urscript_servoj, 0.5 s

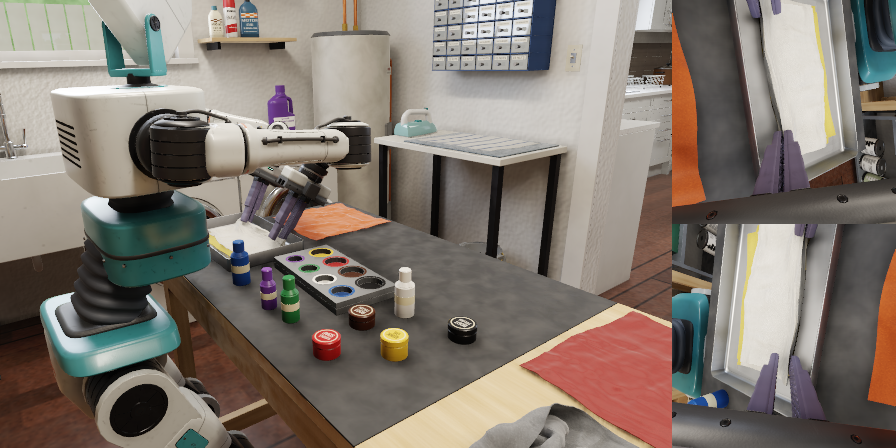R joints 86 6 -97 71 -59 89 -23, 365 41 36, -53 13 -84, 84 -4 -54, 16. L joints 88 44 -100 88 -64 98 -47, 374 224 36, -53 -10 -84, -85 3 53, 2. Torso joints 320. Base. Camera -216 -977 448, 57 76 -31, 79 -61 -3
servoj([1.4935, 0.1009, -1.6941, 1.2353, -1.0379, 1.5502, -0.4025]) # right
rq_move(222) # right
servoj([1.5340, 0.7675, -1.7393, 1.5349, -1.1241, 1.7101, -0.8173]) # left
rq_move(250) # left
set_torso([0.320])
set_base([0.000, 0.000, 0.0000])

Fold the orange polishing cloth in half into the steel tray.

servoj([1.5001, 0.1009, -1.6903, 1.2296, -1.0333, 1.5594, -0.4054]) # right
servoj([1.5405, 0.7602, -1.7356, 1.5225, -1.1188, 1.7205, -0.8198]) # left
rq_move(222) # left
